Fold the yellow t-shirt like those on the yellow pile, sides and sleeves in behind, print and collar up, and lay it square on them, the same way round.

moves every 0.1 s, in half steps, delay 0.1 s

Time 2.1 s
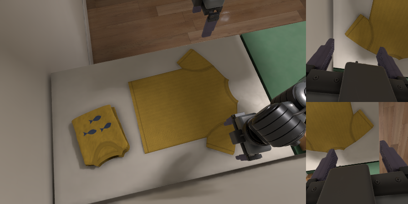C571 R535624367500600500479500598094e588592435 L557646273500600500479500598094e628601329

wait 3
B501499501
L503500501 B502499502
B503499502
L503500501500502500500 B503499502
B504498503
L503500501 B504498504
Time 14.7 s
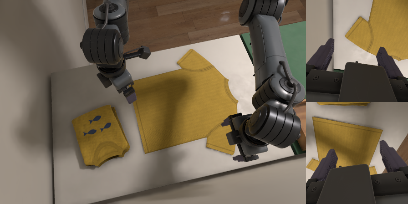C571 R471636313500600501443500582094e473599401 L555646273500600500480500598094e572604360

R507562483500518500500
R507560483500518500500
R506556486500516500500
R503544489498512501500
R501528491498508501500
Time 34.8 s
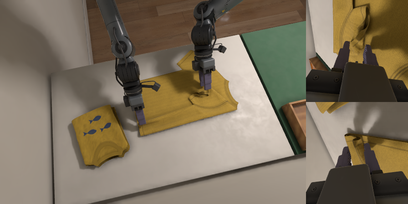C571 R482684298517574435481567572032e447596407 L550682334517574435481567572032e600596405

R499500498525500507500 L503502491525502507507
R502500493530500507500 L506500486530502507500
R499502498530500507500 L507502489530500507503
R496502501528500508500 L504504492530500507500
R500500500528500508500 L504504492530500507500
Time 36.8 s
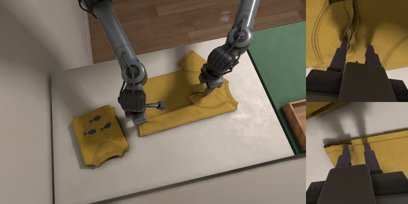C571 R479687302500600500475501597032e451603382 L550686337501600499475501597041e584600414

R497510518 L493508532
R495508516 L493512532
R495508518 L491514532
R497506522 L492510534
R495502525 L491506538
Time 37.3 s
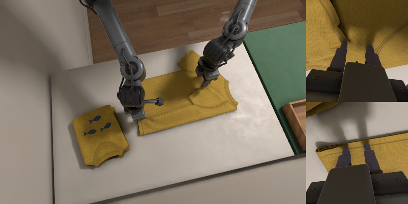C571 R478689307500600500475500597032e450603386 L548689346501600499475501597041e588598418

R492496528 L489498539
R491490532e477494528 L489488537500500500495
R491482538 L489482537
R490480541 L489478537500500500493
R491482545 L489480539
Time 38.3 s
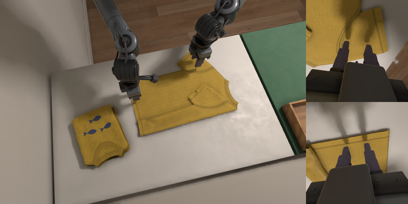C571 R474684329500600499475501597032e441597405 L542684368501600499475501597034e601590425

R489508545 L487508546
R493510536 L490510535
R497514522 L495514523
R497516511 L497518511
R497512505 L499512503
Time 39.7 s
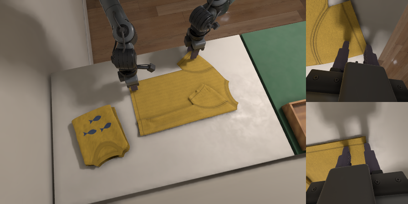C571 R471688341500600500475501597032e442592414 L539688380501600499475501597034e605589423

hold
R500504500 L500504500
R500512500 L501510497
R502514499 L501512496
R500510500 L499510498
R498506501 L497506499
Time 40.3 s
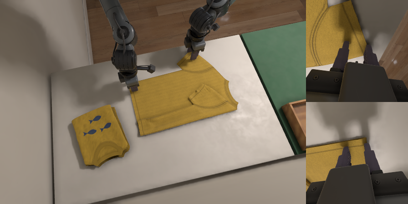C571 R471690340500600500475501597032e443592414 L539690380501600499475501597034e605589423

R500506500 L500506500
R500506500 L500506500
R500506500
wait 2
R500504500 L502506499
R501504497 L501506497
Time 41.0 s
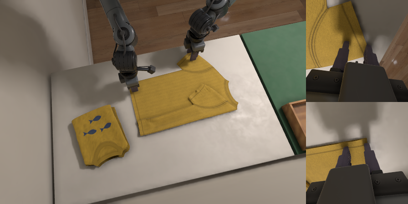C571 R471691340500600499475501597031e444592413 L539691380501600500475501597034e604590423

R501504496500500500495 L503504495500500500493
R500504494 L504504492
R502504493500500500490 L503504491500500500490
R502504493500500500490 L503504491
R502504493500500500490 L504506492499500498490
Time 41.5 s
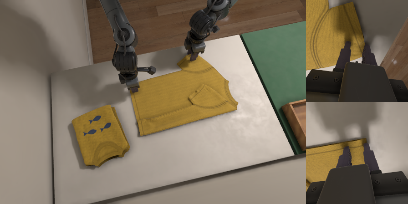C571 R471691339501600499475501597023e444593413 L539691378500600500475500597025e603590423

R501506496501500502497 L503506495
R500506494500500500490 L505504494500500500496
R500506494500500500490 L504506492
R501506497502500499497 L504506492498500501495
R501506496 L504504492
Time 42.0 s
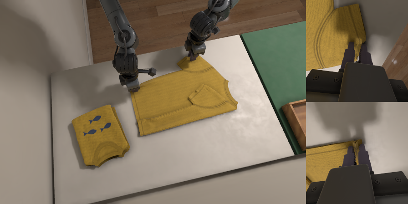C571 R472691337500600499475501597008e444594411 L539691377500600500476500597010e603590423

R501506497500500500495 L505504494499500498495
R501506496 L505506494499498498495
L503506497
R499504498 L503504497500500500500
hold
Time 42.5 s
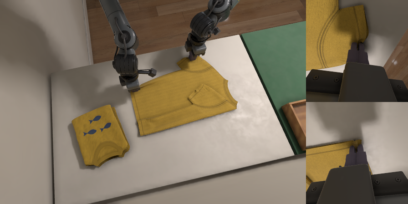C571 R472691337501600499475501597004e445594411 L540691376500600500475500597003e603590423

hold
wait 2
R499502498503500501500 L502500499502500499500
R499500498505500503500 L503494497
R501498497505500503500 L502486493504498501500
R501494497507500502500 L503474491507500502500
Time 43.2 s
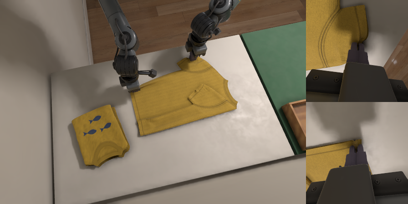C571 R472691336499600501475498597004e444595410 L540690375500600501475499597003e602590423

R501490496509500503500 L502466487509500501500
R502488493509500503500 L505462482509500501500
R501488491509500503500 L505460475511500503500
R501490491511500503500 L507460475511500503500
R501490489511500503500 L507462470511500503500
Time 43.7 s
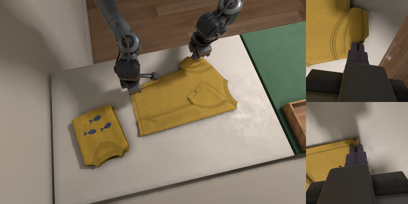C571 R473688335497599510475490596004e441597404 L541680370498599510475490596003e592591432

R503490489511500503500 L510464465511500501500
R503490489511500503500 L510468465511500501500
R503490489511500503500 L513470460511500503500
R502492487511500503500 L512474458511500503500
R504492486511500503500 L511478457511500501500
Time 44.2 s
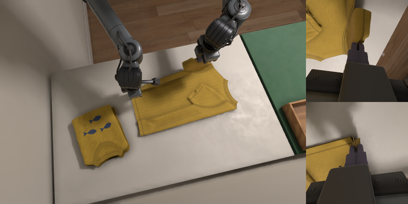C571 R473685332494598520476479595004e439601395 L544670361495598520475479595003e560595434

R506494486511500503500 L513484456511500501500
R504496486511500503500 L511488457511500503500
R501498485511500503500 L511490455511500503500
R501498485511500503500 L511494455511500503500
R504498486511500503500 L513500454509500501500e503516444
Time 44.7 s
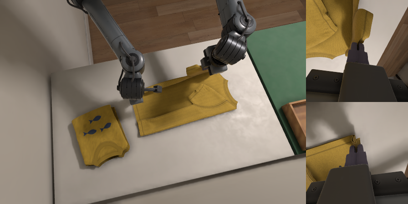C571 R474684328492595530476468592004e440603386 L547667349492595531476468592003e545599419

R504500486511500503500 L511504455509500501500e517516446
R504502486511500503500 L512508458511500503500e518514444
R504502486511500503500 L511512457511500503500
R505502488511500503500 L512518458511500503500
R505504488511500503500 L511522461509500503500
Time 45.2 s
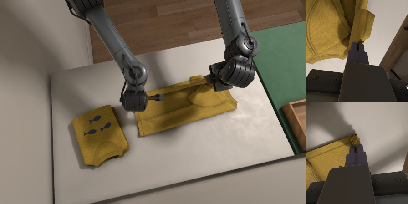C571 R475684324489591541477458588004e443604377 L550669337490591540477458588003e547602403

R502506487509500503500 L509524463509500501500
R501506489509500503500 L511528467511500501500
R501508491511500503500 L509532470511500503500
R501508491511500503500 L508532472509500503500
R502508493511500503500 L507532477509500503500
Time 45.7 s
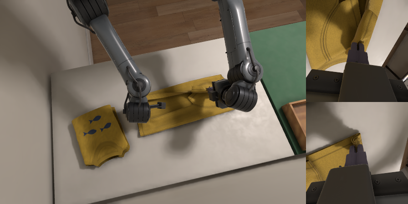C571 R476686321487586549479449583004e448604368 L553677327488586550478449583003e552603386

R502508493509500503500 L507534481509500501500
R502506493507500502500 L505530484507500502500
R501504496507500502500 L503524489507498502500
R500504500 L500518494
R500504500504500501500 L501512496503500501500
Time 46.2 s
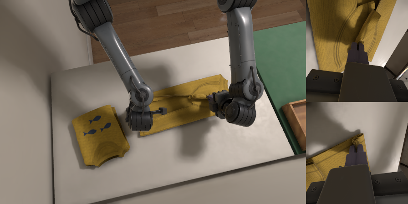C571 R476688320485581556480442579004e452604361 L554685323486581556479442579003e557601373

hold
hold
hold
R500500500
hold
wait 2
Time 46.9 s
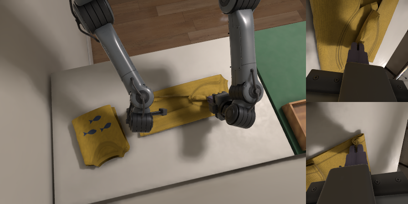C571 R476688320485581557480441578004e452604360 L554686323485581557479441578003e558601371

R499496498500500500510 L500498500500500500509
R499494498500500500516 L501496497500500500517
R501494497 L501494496
R503496495500500500524 L503494495500500500525
R501494491 L502494493
R501494491500500500506 L503494491500500500506
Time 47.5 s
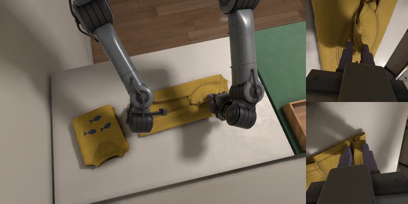C571 R476687319485581557480441578028e452604360 L554685322485581557479441578028e558601371

R503494489 L503494489
R504494486 L504494486
R505494484 L503494484
R504494486 L503494484
R503496491 L503496491
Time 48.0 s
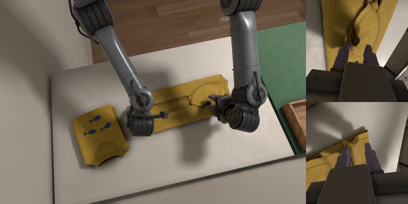C571 R477685315485581557480441578034e453603357 L555683319485581557479441578034e559600368

hold
hold
hold
hold
hold
R500496500490496495500 L498502501489500497500
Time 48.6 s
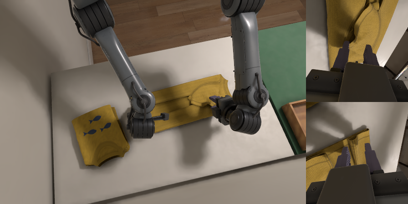C571 R477685314485581557480441578034e453603356 L556682317485581557479441578034e559599367

R500492500482494491500 L496502501475502493500
R497490505482492489500 L495502506470502493500
R498488501482490489500 L496502501472500492500
R499490498482488489500 L497502499473500494500
R500492500482486489500 L496504499473500494500
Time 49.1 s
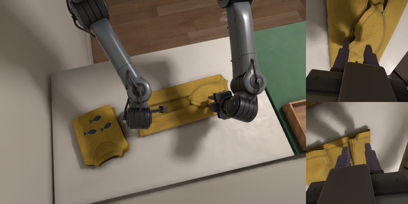C571 R477682314489589545471454584034e448604365 L555683318490591540477459588034e558603380

R501490502482484489500 L498504501472500492500
R500490500482482489500 L496506499470500493500
R499492503484480488500 L496508499468500493500
R499492504484478488500 L497508497470500493500
R498492507482476489500 L499508496477500495500
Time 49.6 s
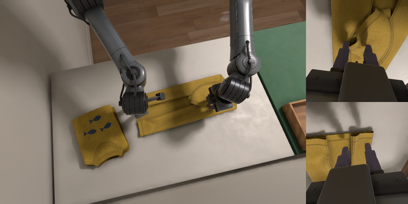C571 R477680314493596527453473584034e443604376 L554684317497599513476487596034e565605395

R498492507480472490500 L500508494484500497500
R496492508482470491500 L501506489491500499500
R497492509485468492500 L505504484
R496492508487468494500 L506502473
R497494509492468494500 L509504470
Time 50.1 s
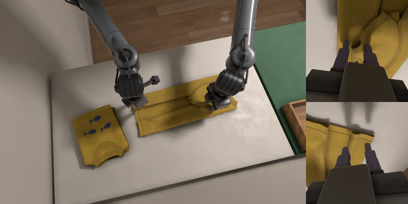C571 R476677317497600509430492571034e437602388 L554686315500600500475500597034e572604399

R498496507494470495500 L511504467
R498496507495472497500 L511504469
R498496507497472499500 L510502472
R498496507499470498500 L507500475
R499496504497470499500 L505492482500504500500
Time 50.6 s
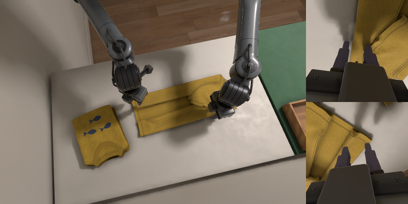C571 R476676319499600503412498548034e433601393 L557687307500600500475500597034e572604390

R498498507497470499500 L500484487500512500500
R496498508497472499500 L498476492500518500500
R498496507499472498500 L496472493500520500500
R497496505500470500500 L494476495500522500500
R497498505498470501500 L492480496500522500500
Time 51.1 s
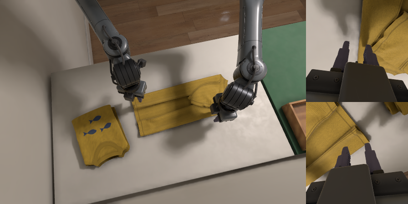C571 R475675321500600501402500522034e430599396 L557682303500600500487500599034e571604388

R498498507497472499500 L493480498500522500500
R498498507499472498500 L491482499500524500500
R499498504500470500500 L489484497500526500500
R499498504500470500500 L488484495500526500500
R499498504500472500500 L486484496500526500500
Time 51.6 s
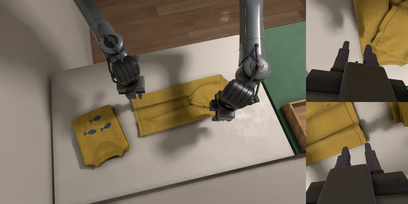C571 R475674322500600500400500493034e427599396 L554677302500600500510500599034e570604387

R499500504500474500500 L487486498500526500500
R499500503500482500500 L491492497500516500500
hold
hold
hold
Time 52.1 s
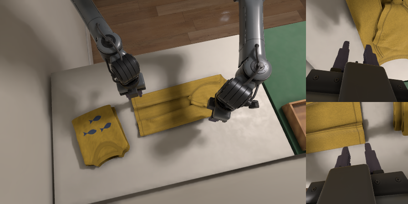C571 R474674323500600500403500474034e426598397 L552674301500600500527500596034e570604386

hold
R499500498 B500500499
B500501498
R501500497 B500501497
R501500497500498500500 B500502497
R499500496 B499502496
R501500496500498500500 B499503494
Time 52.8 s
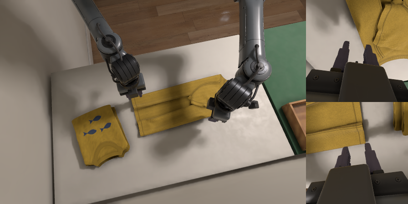C571 R474674323500600500403500475034e427598397 L551674301500600500528500596034e570604385

R501500496500498500500 B499503493
R502500493500496500500 B500503493
R501500496500496500500 B500503492
R500500494500496500500 B499504491
R502500493500496500500 B499505490
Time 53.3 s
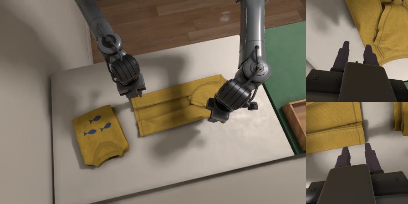C571 R474674323500600500403500475034e429599399 L551674301500600500530500595034e571604384

R504500492500496500500 B499505490
R503500491500496500500 B499505489
R499500490500496500500 B499505488
R501500489500494500500 B499506487
R503500489500494500500 B499507486
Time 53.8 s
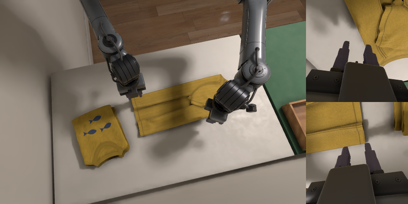C571 R474674323500600500403500475034e434600401 L549674300500600500534500594034e574604382

R503500491500494500500 B499507485
R501500489500494500500 B498507484
R500500487500494500500 B498507484
R502500487500494500500 B499507483
R504500486500492500500 B499508483
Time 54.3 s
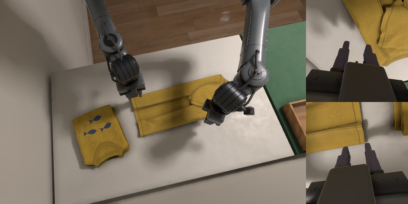C571 R474674323500600500403500475034e439601404 L547674299500600500539500592034e576604380

R502500487500492500500 B498508482
R504500486500492500500 B498508481
R501500485500492500500 B498509481
R503500482500492500500 B499509480
R504500486500492500500 B499509480
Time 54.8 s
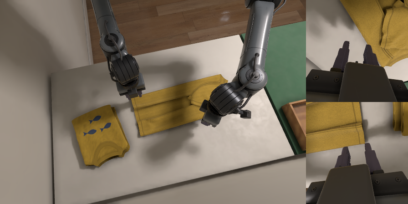C571 R474674323500600500403500474034e446602407 L545674297500600500546500589034e580604376

R501498485500492500500 B498510479
R501500485500492500500 B498510478
R505502484500492500500 B498510478
R502500480498492501500 B498510478
R503500484500490500500 B498510478
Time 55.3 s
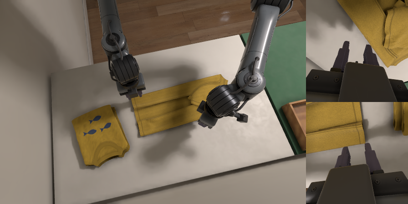C571 R474674323500600500403500475034e453603409 L542674296500600500553500585034e583604372

R503500484500490500500 B498510477
R504498480500490500500 B498511477
R503500482500490500500 L500500500 B498511476
R505500484500492500500 B498511476
R503500482500490500500 B498511476
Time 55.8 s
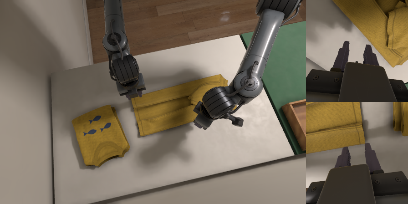C571 R474674323500600500403500474034e461604411 L539674295500600500560500580034e587604367

R504500480500490500500 B498511476
R504500480500490500500 B498511475
R503500482500490500500 B498511475
R503500482500490500500 B498511475
R502498480500490500500 B498511476
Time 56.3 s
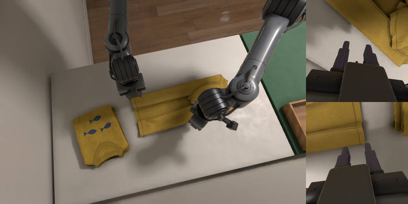C571 R474674323500600500403500474034e469604411 L536674294500600500568500574034e590604361

R502500480500490500500 B498511475
R505500482500490500500 B498511475
R505500482500490500500 B498511475
R505500482500490500500 B498511476
R502500480500492500500 B498512476
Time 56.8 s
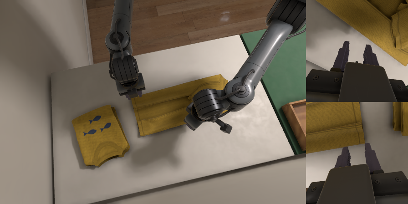C571 R474674323500600500403500474034e476605411 L532674294500600500574500567034e592604355

R503500482500492500500 B498511475
R503500482500490500500 B498511475
R501500483500490500500 B498511476
R505500482500490500500 B498511477
R505500482500490500500 B498511477
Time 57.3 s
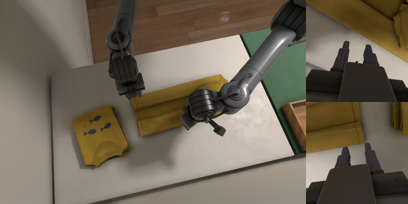C571 R474674323500600500403500475034e482604411 L528674294500600500580500560034e594604349

R503500482500490500500 B498510477
R503500482500492500500 B498510477
R503498482498492501500 B499510477
R503500484500490500500 B499510478
R503500484500490500500 B498510478
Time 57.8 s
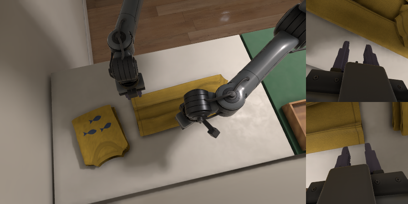C571 R474674323500600500403500475034e488604410 L525674294500600500585500552034e595604343

R503500482500492500500 B498510479
R504502486500492500500 B498510479
R503500482500492500500 B498509480
R501500485500492500500 B498509480
R502500487500492500500 B499508481
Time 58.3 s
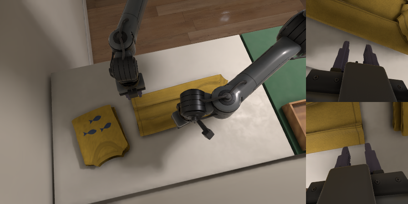C571 R474674323500600500403500474034e493604408 L522674294500600500589500545034e596604338

R502498487500494500500 B499508482
R500498487500494500500 B498508482
R503500489500492500500 B498508483
R505502488500492500500 B499508484
R502500487500494500500 B499507484
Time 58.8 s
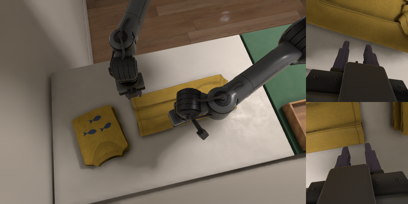C571 R474674323500600500403500474034e497603408 L519674295500600500592500539034e596604333

R502500487500494500500 B499507484
R501500491500494500500 B499506485
R503500489500496500500 B499506487
R501500489500496500500 B499506488
R501500491500494500500 B499506488
